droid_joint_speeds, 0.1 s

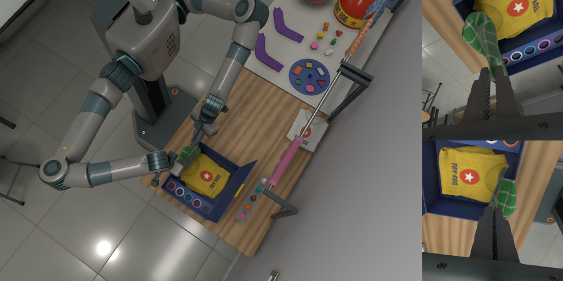R joints 130 78 -125 126 -73 77 -46, 446 -372 322, 5 26 -96, -100 1 -5, 2. L joints 124 -8 -120 100 135 -31 152, 449 -247 322, -9 -42 -90, 95 -30 5, 9. Torso joints 778. Base. Camera 709 -545 1586, -15 26 -95, 84 55 1

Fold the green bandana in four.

[-0.53, -0.05, 0.41, -0.15, -0.17, -0.14, -0.08, 0.98, -0.04, -0.07, -0.13, -0.15, -0.07, 0.04, 0.01, 0.97, 0.013, 0.000, 0.000, 0.00]
